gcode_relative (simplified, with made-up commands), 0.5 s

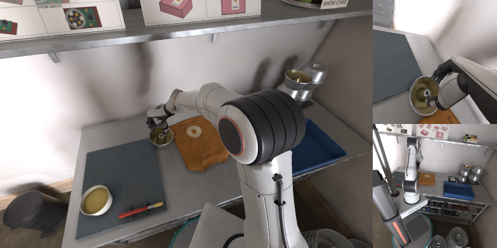R 409 558 975, -3 0 -100, 15 99 0, 52, tips 21 27 177, 33 102 179, 9 100 178, -14 57 94, -31 55 85. Base. Head 26 50. Camera 10 193 1645, 58 28 -77, 44 -90 0

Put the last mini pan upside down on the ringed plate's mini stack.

G91 G1 X0.4 Y-0.2 Z-0.2 A-0.2 B-0.8 C0.4 S39.8
M100 (thumb) 0.1 5.2 -0.2
M100 (index) 0.0 -3.9 -0.5
M100 (middle) 0.0 -2.3 0.0
M100 (ring) 0.2 -0.1 -0.1
